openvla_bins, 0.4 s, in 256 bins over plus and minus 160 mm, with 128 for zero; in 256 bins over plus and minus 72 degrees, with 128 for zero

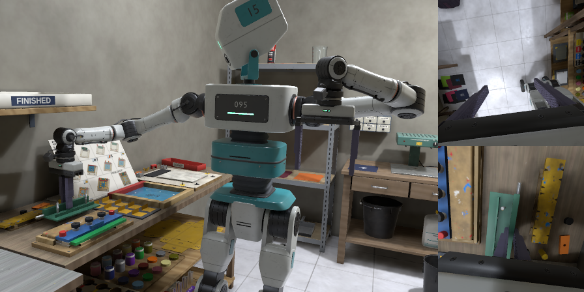R -571 219 1353, -3 99 15, -89 -10 44, 14. L 280 57 962, -3 99 15, -91 -9 40, 128. Base. Camera 1275, 3 -99 -15

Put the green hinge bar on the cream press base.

133 111 158 128 127 127 0 128 128 128 128 128 128 255 128 128 128
